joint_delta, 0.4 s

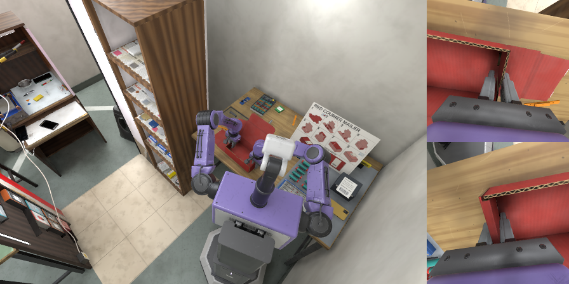R joints 109 -6 48 86 -46 -60 117, 439 57 155, 1 0 -100, 43 90 0, 13. L joints 124 18 15 93 -26 -45 11, 529 246 171, 0 0 -100, 43 90 0, 18. Torso joints 795. Base. Camera -334 40 1442, 54 21 -82, 37 -93 0

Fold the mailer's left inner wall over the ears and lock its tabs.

R497507496506493512494491 L577522510524524427516504 T499 B500500501
